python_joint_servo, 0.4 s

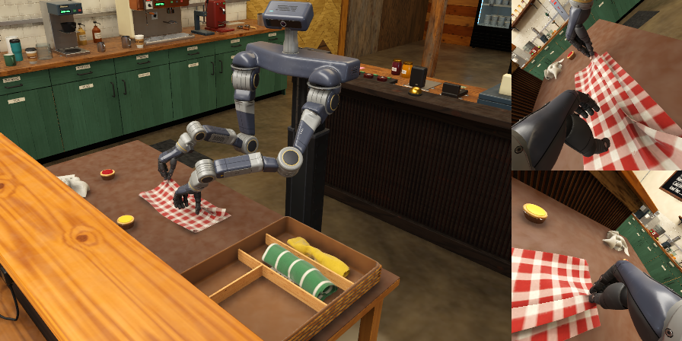R joints -23 8 26 105 -26 -75 31, 488 -284 68, 9 -7 -99, 79 -60 11, 0, tips 15 39 126, 20 53 126, 4 51 127, -13 47 122, -28 49 109. L joints 6 57 -60 46 81 -66 -65, 555 -42 42, 0 -2 -100, 0 100 -2, 55, tips 15 -12 124, 21 -82 125, 4 -82 125, -12 -82 122, -28 -84 109. Torso joints 649. Base. Camera 1497 1201 964, -65 -62 -44, -69 72 0
right.servo_j([-0.397, 0.139, 0.451, 1.837, -0.458, -1.309, 0.545])
right.gripper.move(0.000)
right.move_thumb(0.015, 0.039, 0.126)
right.move_index(0.020, 0.053, 0.126)
right.move_middle(0.004, 0.051, 0.127)
right.move_ring(-0.013, 0.047, 0.122)
right.move_little(-0.028, 0.049, 0.109)
left.servo_j([0.098, 0.997, -1.052, 0.799, 1.420, -1.160, -1.143])
left.gripper.move(0.055)
left.move_thumb(0.015, -0.012, 0.124)
left.move_index(0.021, -0.082, 0.125)
left.move_middle(0.004, -0.082, 0.125)
left.move_ring(-0.012, -0.082, 0.122)
left.move_little(-0.028, -0.084, 0.109)
torso.move(0.649)
base.move(0.000, 0.000, 0.000)

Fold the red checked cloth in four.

right.servo_j([-0.414, -0.009, 0.440, 1.902, -0.436, -1.116, 0.654])
right.move_thumb(0.017, 0.065, 0.116)
right.move_index(0.020, 0.039, 0.121)
right.move_middle(0.004, 0.040, 0.122)
right.move_little(-0.028, 0.050, 0.109)
left.servo_j([0.099, 0.997, -1.053, 0.803, 1.419, -1.160, -1.141])
left.move_little(-0.028, -0.085, 0.109)
